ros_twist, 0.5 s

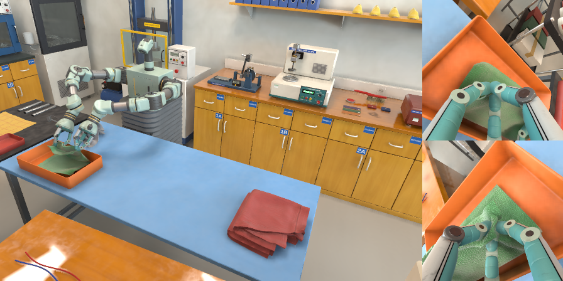R 755 -84 95, 74 7 -67, -63 -26 -73, 5, tips 0 -8 145, 7 8 146, -12 5 143. L 758 82 131, 74 -6 -67, 64 -25 73, 0, tips 0 3 146, 3 -7 147, -13 -3 141. Base. Camera 1616 1232 940, -79 -36 -50, -45 89 5

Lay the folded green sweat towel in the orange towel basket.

right_twist: {linear: {x: 0.045, y: 0.008, z: -0.014}, angular: {x: 0.01, y: -0.12, z: 0.00}}
right_gripper: {position: 0.035}
right_thumb: {thumb_x: 0.000, thumb_y: 0.000, thumb_z: 0.000}
right_index: {index_x: 0.000, index_y: 0.000, index_z: 0.000}
right_middle: {middle_x: 0.000, middle_y: 0.000, middle_z: 0.000}
left_twist: {linear: {x: 0.062, y: 0.010, z: -0.035}, angular: {x: 0.01, y: -0.12, z: 0.00}}
left_gripper: {position: 0.042}
left_thumb: {thumb_x: 0.000, thumb_y: 0.000, thumb_z: 0.000}
left_index: {index_x: 0.000, index_y: 0.000, index_z: 0.000}
left_middle: {middle_x: 0.000, middle_y: 0.000, middle_z: 0.000}
cmd_vel: {linear: {x: 0.000, y: 0.000}, angular: {z: 0.000}}
